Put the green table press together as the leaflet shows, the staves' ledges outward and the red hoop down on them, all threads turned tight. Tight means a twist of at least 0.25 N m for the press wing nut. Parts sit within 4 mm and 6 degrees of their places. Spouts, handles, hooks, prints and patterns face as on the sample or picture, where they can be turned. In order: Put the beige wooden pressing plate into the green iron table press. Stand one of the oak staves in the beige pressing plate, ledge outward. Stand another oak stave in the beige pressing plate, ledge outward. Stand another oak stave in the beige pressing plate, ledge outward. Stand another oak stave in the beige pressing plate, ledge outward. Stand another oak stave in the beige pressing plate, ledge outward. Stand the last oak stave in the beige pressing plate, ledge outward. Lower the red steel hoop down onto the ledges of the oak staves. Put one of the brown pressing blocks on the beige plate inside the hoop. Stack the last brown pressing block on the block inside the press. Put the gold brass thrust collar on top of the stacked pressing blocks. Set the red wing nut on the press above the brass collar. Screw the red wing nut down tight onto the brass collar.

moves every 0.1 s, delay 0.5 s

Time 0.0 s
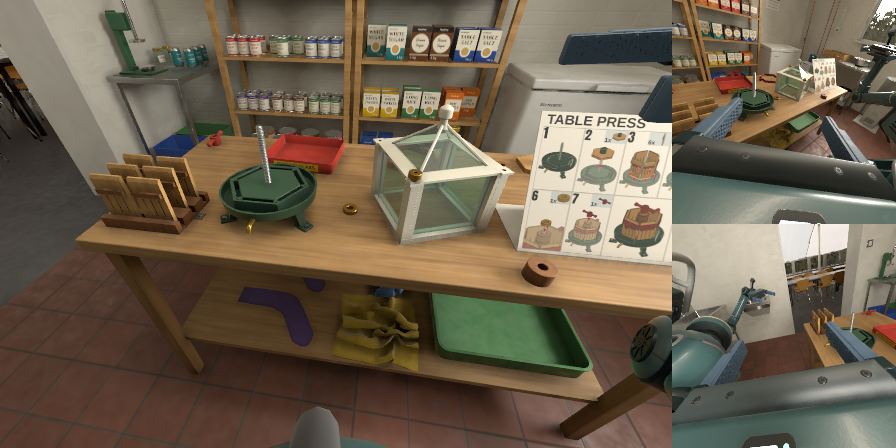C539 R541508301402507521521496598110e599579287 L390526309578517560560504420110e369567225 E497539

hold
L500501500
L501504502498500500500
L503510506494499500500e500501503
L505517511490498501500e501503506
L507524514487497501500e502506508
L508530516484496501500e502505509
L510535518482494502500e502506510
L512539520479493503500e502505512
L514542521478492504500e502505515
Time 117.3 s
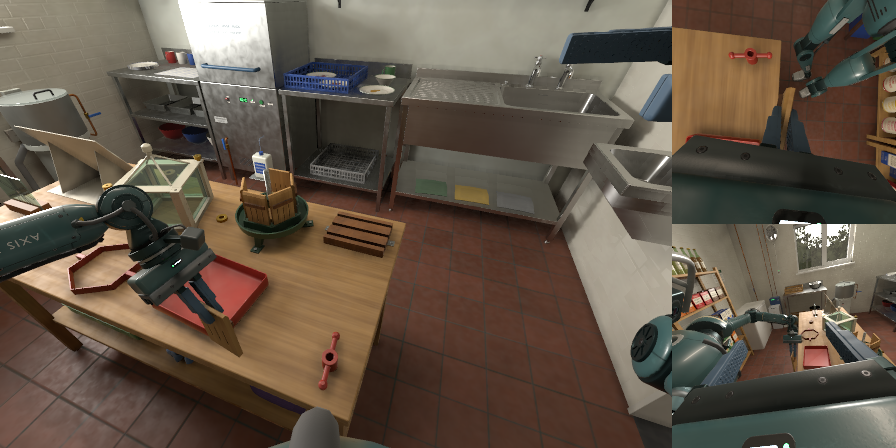C539 R541508301402507521521496598110e600579288 L447607319544587476452500412009e379552272 E497539

B507540470
B507540470
B507541470
B507541470
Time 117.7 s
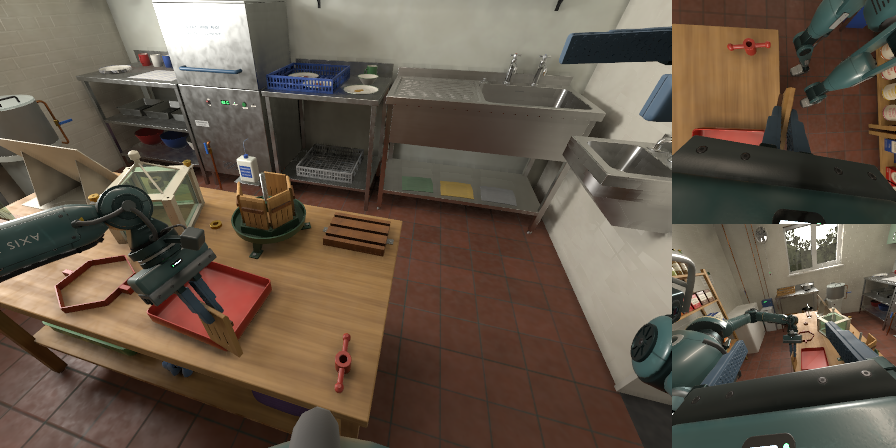C539 R541508301402507521521496598110e601579288 L447607319544587476452500412009e380552272 E497539

B507542469
B507541469
B507541469
B507541469
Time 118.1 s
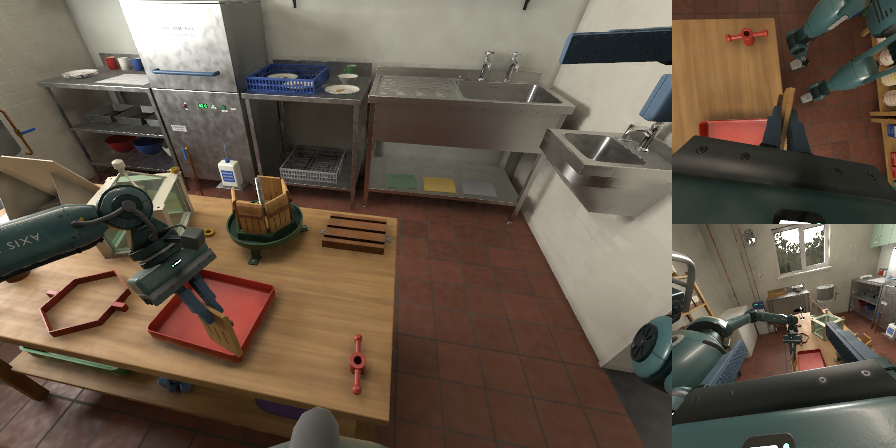C539 R541508301402507521521496598110e601579288 L447607319544587476452500412009e380552272 E497539

B506542469
B506542469
B507541470
B507540470
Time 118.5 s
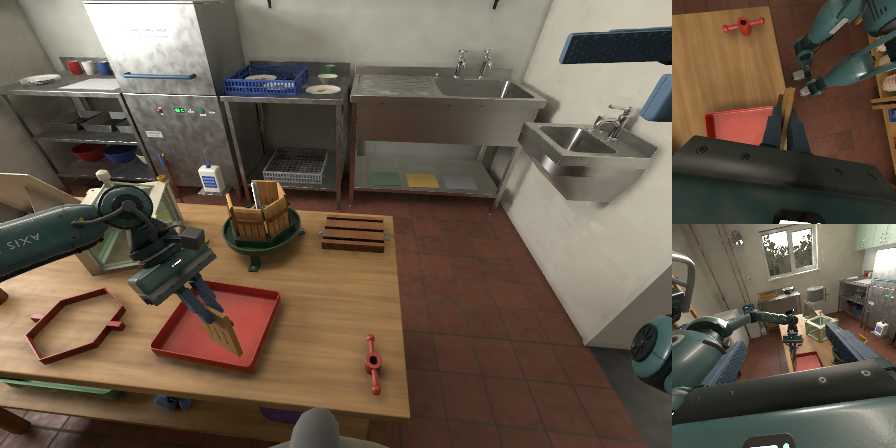C539 R541508301403507521521496598110e601579288 L447607319544587476452500412009e380552272 E497539

B507539471
B506538471
B506537472
B506537473
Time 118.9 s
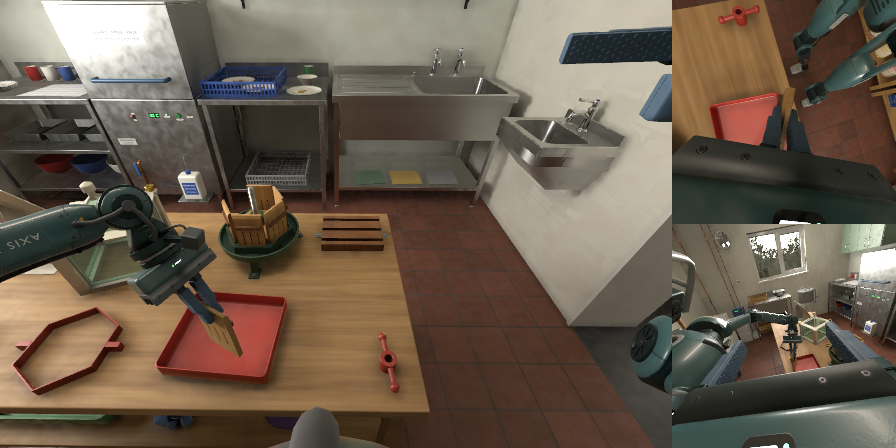C539 R541508301403507521521496598110e601579288 L447607319544587476452500412009e380552272 E497539

B506536474
B505534475
B505532476
B505531477
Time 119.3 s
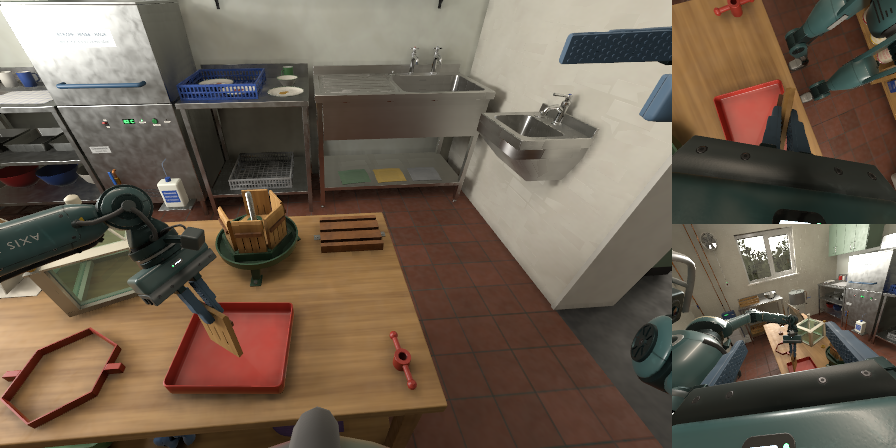C539 R541508301402507521521496598110e601579288 L447607319544587476452500412009e380552272 E497539

B505530478
B504528479
B504527480
B504525481
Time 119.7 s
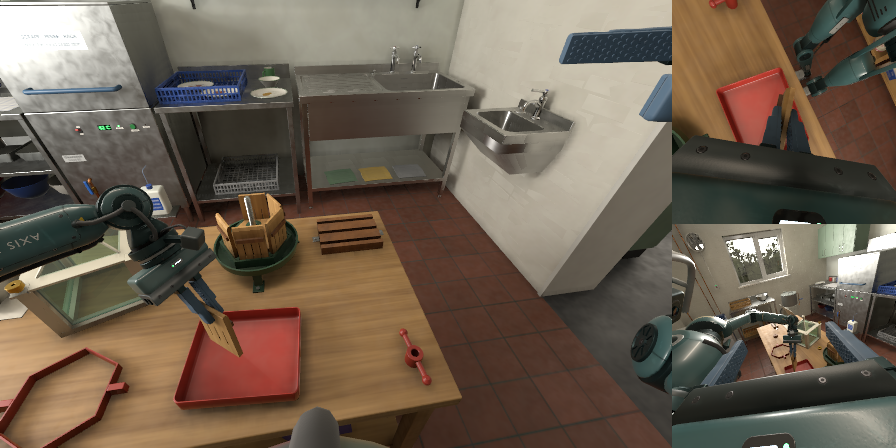C539 R541508301403507521521496598110e600579288 L447607319544587476452500412009e379552272 E497539

B503523483
B503520485
B503518487
B503516488
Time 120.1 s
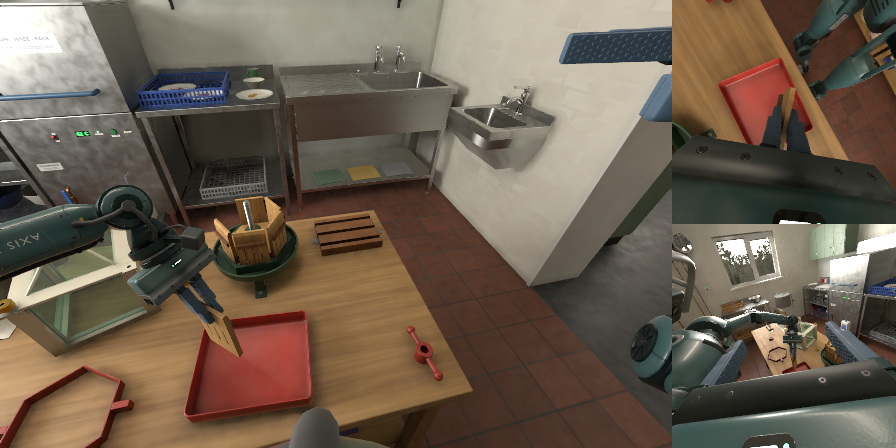C539 R541508301403507521521496598110e600579288 L447607319544587476452500412009e379552272 E497539

B502515489
B501513490
B501510492
B501508494
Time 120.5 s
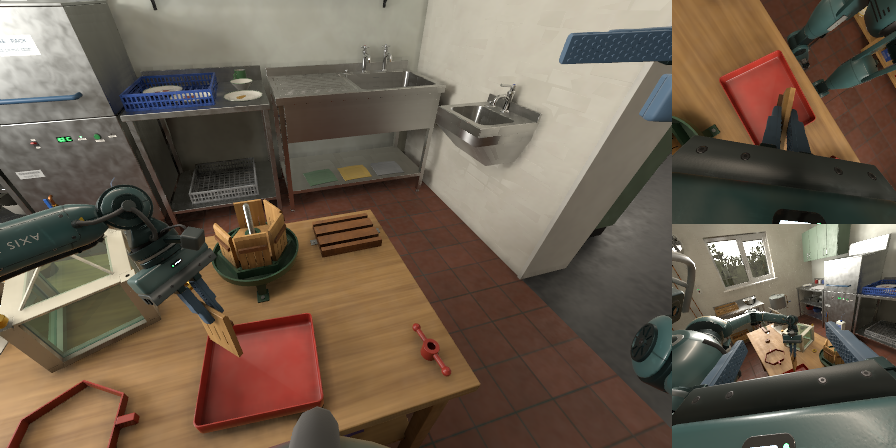C539 R541508301402507521521496598110e600579288 L447607319544587476452500412009e379552273 E497539

B501505496
B501503498
hold
hold
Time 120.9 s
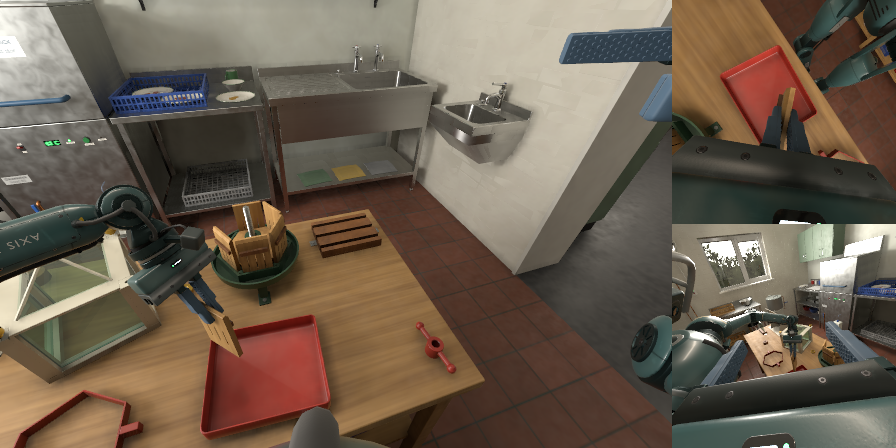C539 R541508301402507521521496598110e600579288 L447607319544587476452500412009e379552273 E497539

hold
E512500
E538499
E572498
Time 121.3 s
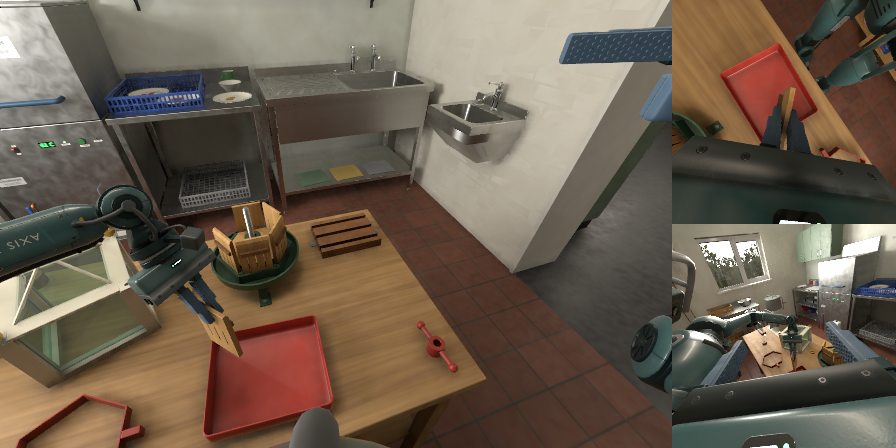C539 R541508301402507521521496598110e599579287 L447607319544587476452500412009e378552273 E497539

E598497
E608497
E596497
E566498
hold
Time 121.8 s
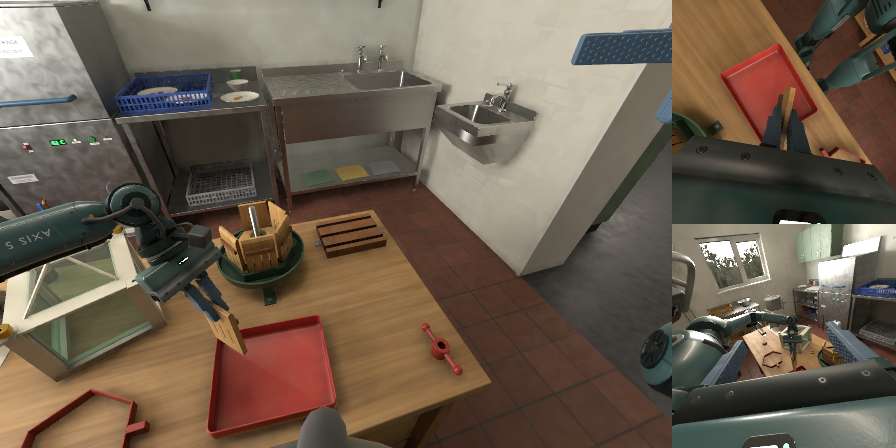C539 R544508299404507525525496597110e602579283 L452607321542587474448500415009e380552279 E499539

hold
hold
hold
hold
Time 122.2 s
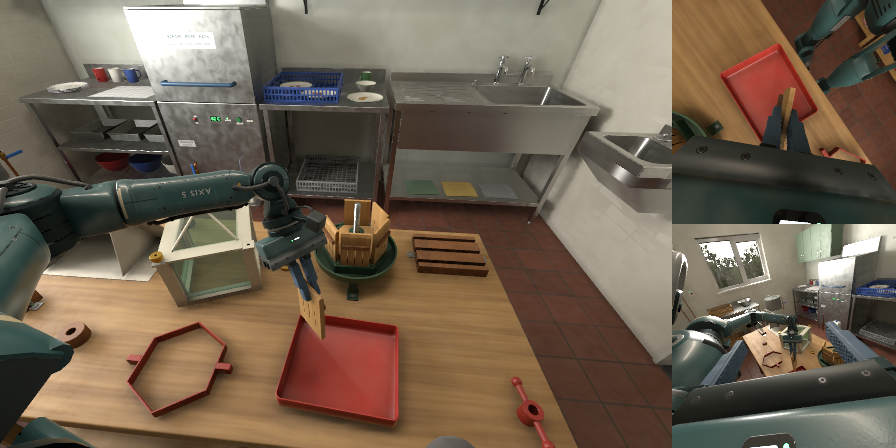C538 R569509275422507562562496579110e615579237 L493607332528587459418500443009e410552322 E523538

hold
L502491506500496500500
L503481512500492500500
L504472518500489500500
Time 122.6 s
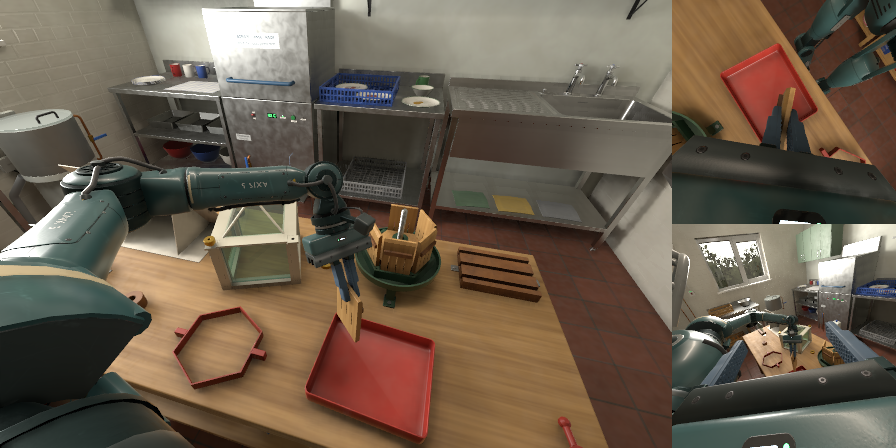C538 R574509266430507571571496570110e615580222 L506607332523587456412500453009e423552332 E530538

L505468522500487500500
L506462528500483500500
L506460533500481500500
L504461536500480500500
L503463538500481500500
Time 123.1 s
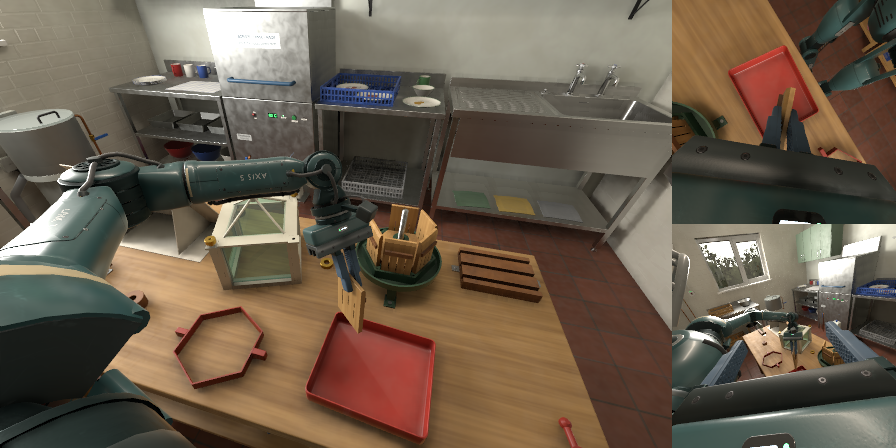C538 R574509266430507571571496570110e615580222 L507602335526587458415500447009e422551332 E530538

L501467540500481499500
L499471542500480500500
L497475545500480500500
L496479547500480500500e510487503
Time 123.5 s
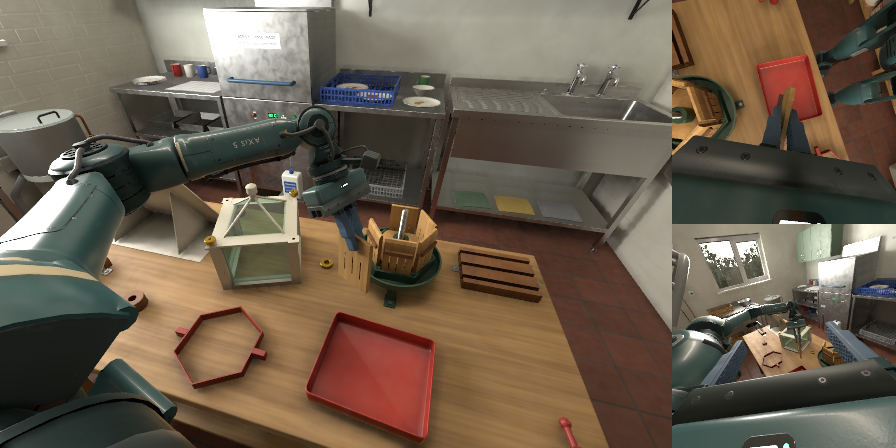C538 R574509266430507571571496570110e615580222 L509586348536587466431500428009e423546333 E530538

L493485550501480500500
L491491552501480500500
L490498552500480500500
L492504551500480500500
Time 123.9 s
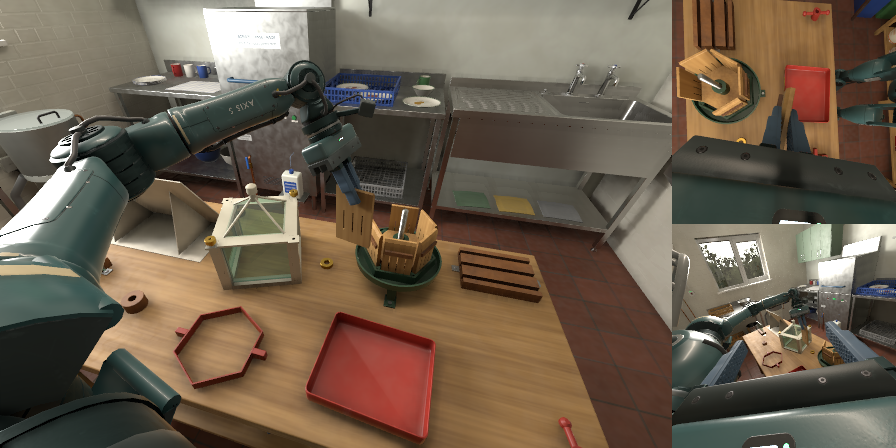C538 R574509266430507571571496570110e615580222 L509573365544587477454499411009e425541334 E530538

L496511545501480500500
L501516539501480500500
L506521532501480500500
L510526527501480501500
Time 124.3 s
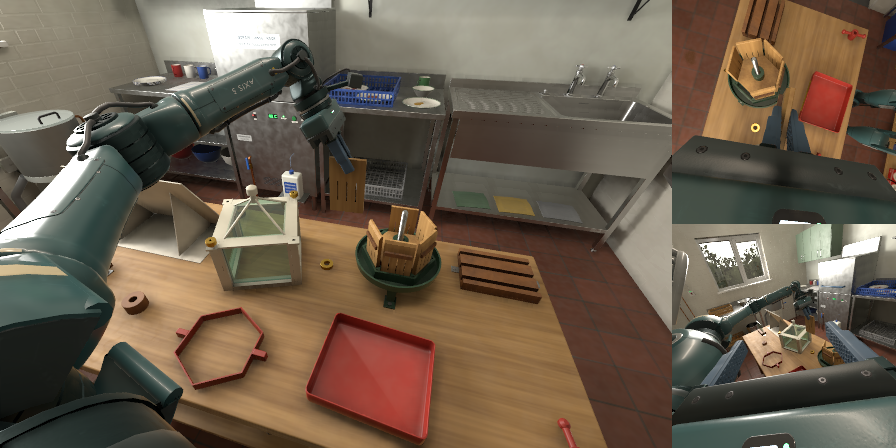C538 R574510266430507571571496570110e615581222 L506568387549587490482499402009e431537336 E530538

L514530522500480500500
L518532517500480500500
L521535513500480500500
L523537509501480500500
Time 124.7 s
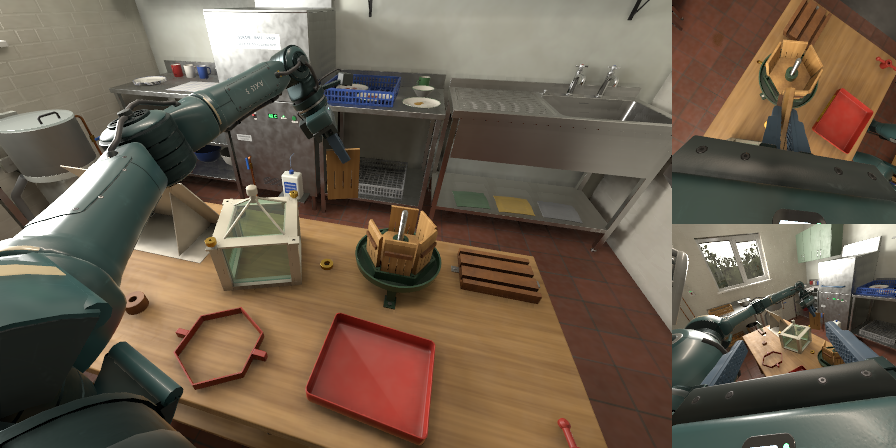C538 R574510266430507571571496570110e615581222 L505573405550586505511499401009e439537338 E530538

L525539506501481500500
L526538503500482500500
L522533501500484500500
L517525500500488500500
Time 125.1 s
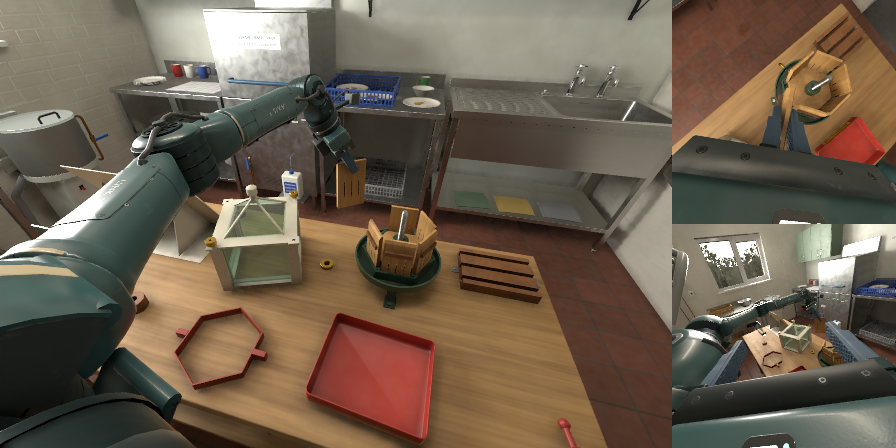C538 R574510266430507571571496570110e615580222 L511585413546587519539499408009e446541339 E530538

L512517499500492500500
L508510499500495500500
L504505499
L502503500500499500500
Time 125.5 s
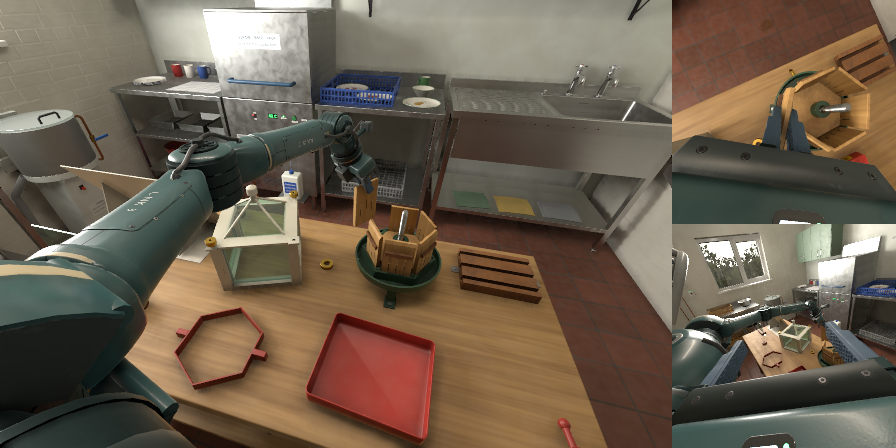C538 R574510266430507571571496570110e615580222 L522601415539587531562500422009e454547338 E530538

hold
hold
hold
L503502498
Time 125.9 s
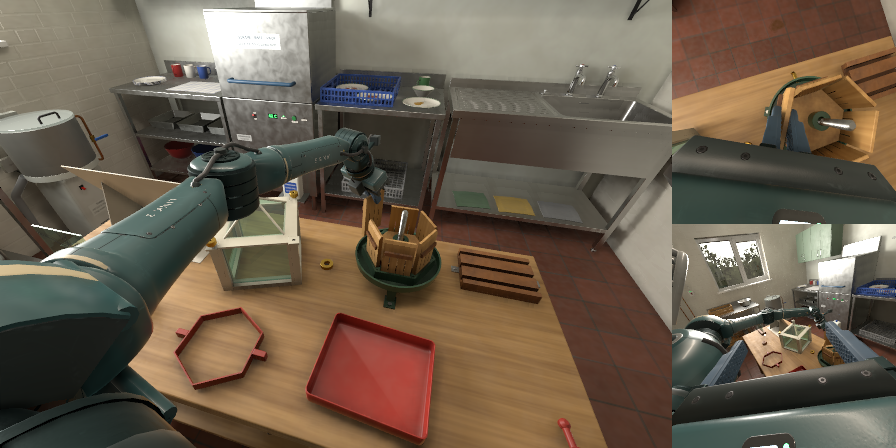C538 R574510266430507571571496570110e615580222 L526608415535587535570500429009e460550338 E530538

L508505497
L511509496
L510510497499500501500
L507512498
L503513499500500500500
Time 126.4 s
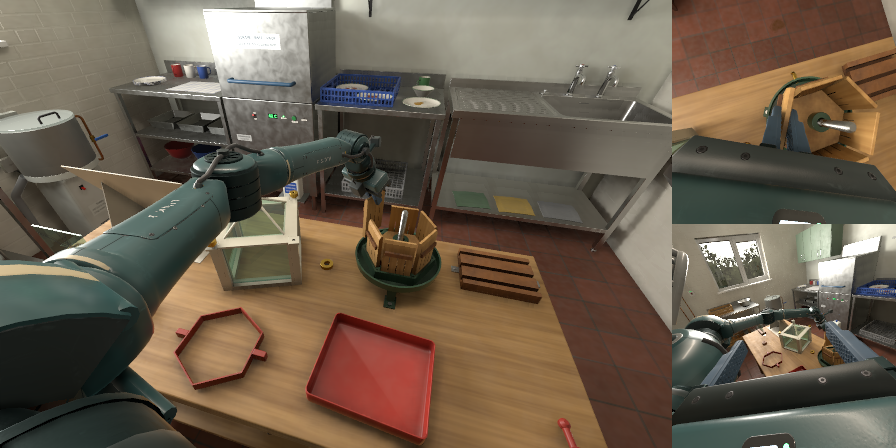C538 R574510266430507571571496570110e615581222 L527609415535587535571500429009e461550338 E530538

L500514500
L499513500
L500512500
L501512499
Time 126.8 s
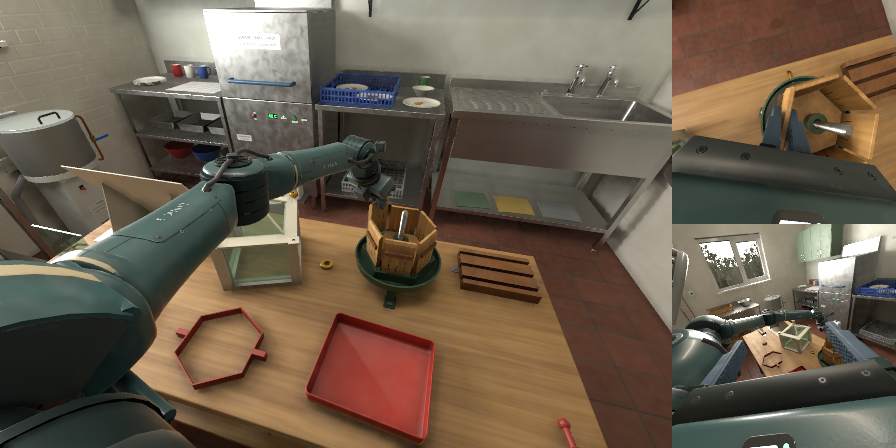C538 R574510266430507571571496570110e615581222 L530612414535587535571500429009e465552337 E530538

L501511500
L501509500
L500505500500500500500
hold
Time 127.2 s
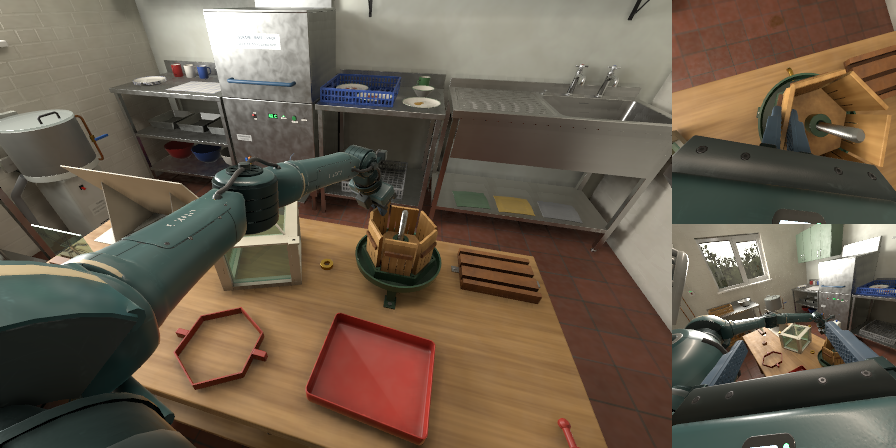C538 R574510266430507571571496570110e615581222 L531617414535587535571500429009e468555336 E530538

hold
L500503500500500500515
hold
hold
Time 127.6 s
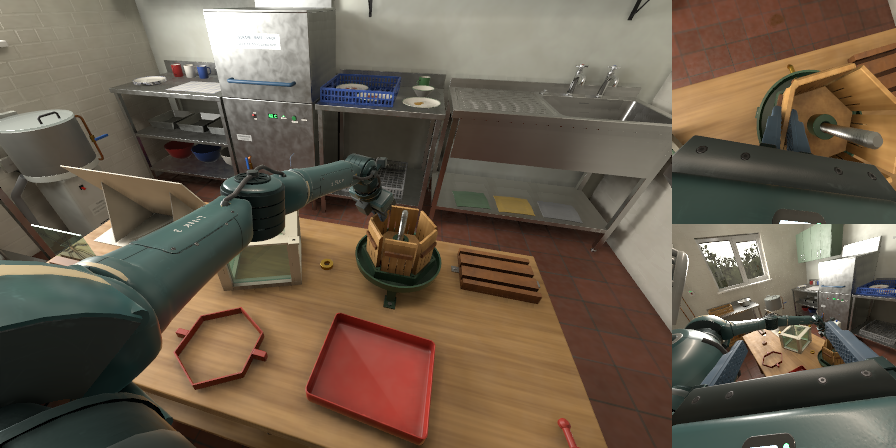C538 R574510266430507571571496570110e615581222 L531622414535587535571500429009e470557335 E530538

hold
hold
hold
L500493500
